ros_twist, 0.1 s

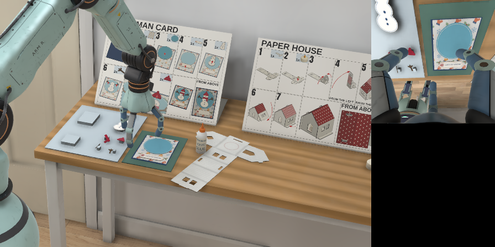R 507 -8 59, 0 0 -100, -22 -98 0, 105, tips 0 -63 147, 51 29 147, -51 29 147. Base. Camera -719 -980 1014, 72 47 -50, 57 -82 5

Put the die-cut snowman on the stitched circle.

twist: {linear: {x: 0.017, y: 0.048, z: 0.001}, angular: {x: 0.00, y: 0.01, z: -0.03}}
gripper: {position: 0.087}
thumb: {thumb_x: 0.000, thumb_y: 0.028, thumb_z: 0.000}
index: {index_x: -0.030, index_y: -0.018, index_z: 0.000}
middle: {middle_x: 0.030, middle_y: -0.018, middle_z: 0.000}
cmd_vel: {linear: {x: 0.000, y: 0.000}, angular: {z: 0.00}}
